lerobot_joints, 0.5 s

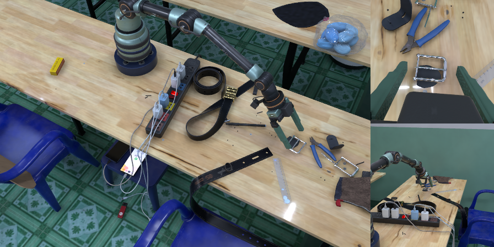R joints 7 76 39 28 0, 717 -86 526, 60 -7 -80, -12 -99 0, 78. Camera 818 -879 1596, -34 50 -80, 86 51 -5
{"j1.pos": 6.8, "j2.pos": 75.9, "j3.pos": 38.6, "j4.pos": 28.1, "j5.pos": 0.4, "grip.pos": 98}

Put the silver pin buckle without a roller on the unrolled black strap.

{"j1.pos": 6.8, "j2.pos": 85.5, "j3.pos": 28.8, "j4.pos": 24.4, "j5.pos": 0.3, "grip.pos": 98}
